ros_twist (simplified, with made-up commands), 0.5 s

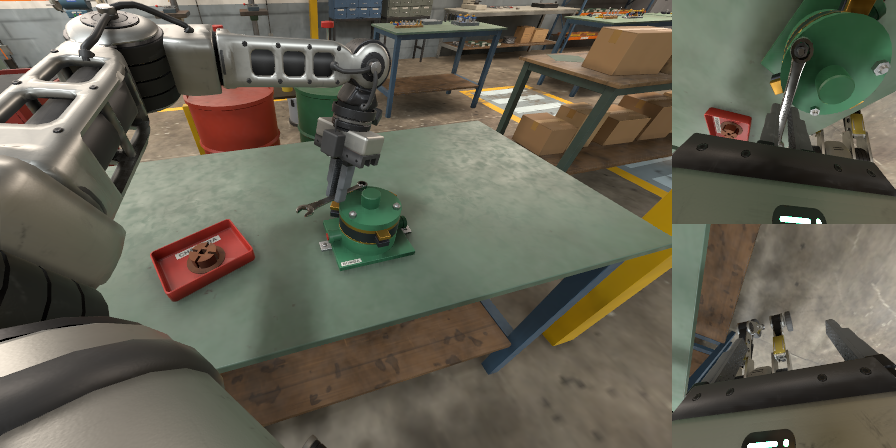R 341 -215 1067, 0 0 -100, 0 -100 0, 110. L 444 272 974, -25 6 -97, -22 -98 0, 13. Base. Head 34 43. Camera 108 46 1271, 61 41 -68, 56 -83 0

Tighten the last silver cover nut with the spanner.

right_twist: {linear: {x: 0.000, y: 0.000, z: 0.000}, angular: {x: 0.00, y: 0.00, z: 0.00}}
right_gripper: {position: 0.110}
left_twist: {linear: {x: -0.009, y: -0.003, z: -0.007}, angular: {x: -0.03, y: -0.08, z: 0.04}}
left_gripper: {position: 0.000}
cmd_vel: {linear: {x: 0.000, y: 0.000}, angular: {z: 0.000}}
head: {pan: 0.00, tilt: 0.00}
